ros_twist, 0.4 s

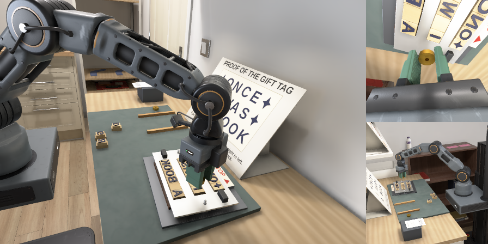R 510 -325 97, -1 1 -100, 91 42 0, 27. Base. Camera 303 -653 421, 38 81 -45, 92 -39 8

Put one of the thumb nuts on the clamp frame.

twist: {linear: {x: 0.015, y: -0.056, z: -0.027}, angular: {x: 0.01, y: 0.01, z: 0.37}}
gripper: {position: 0.014}
cmd_vel: {linear: {x: 0.000, y: 0.000}, angular: {z: 0.000}}
